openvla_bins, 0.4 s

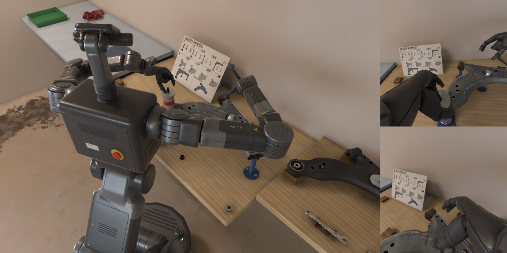R 202 -168 1322, -44 32 84, 66 -52 54, 76, tips 15 1 125, 24 92 126, 6 92 125, -10 41 66, -21 39 59. L -102 -192 1334, 43 80 42, -51 60 -62, 37, tips 15 -11 124, 15 -82 125, 6 -44 74, -10 -40 66, -22 -39 60. Base. Camera 1833, -1 -73 -68

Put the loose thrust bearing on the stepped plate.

128 128 128 128 128 128 203 128 128 128 128 128 128 128 128 128 128 128 128 128 128 128 174 171 105 127 140 137 75 128 123 128 128 134 128 128 128 129 128 128 128 129 128 128 128 128 128
